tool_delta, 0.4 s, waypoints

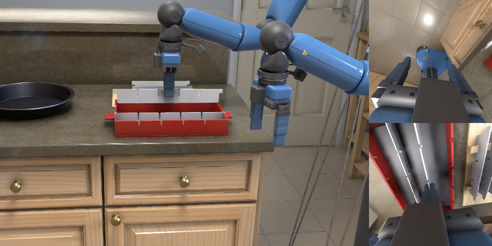R -32 419 1371, -1 100 0, -12 0 99, 2. L 210 421 1083, 0 100 0, -37 0 93, 94. Base. Camera 507, 1 35 94, 100 -3 0

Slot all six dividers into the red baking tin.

R500500524499499500498 L499500500 B500500500
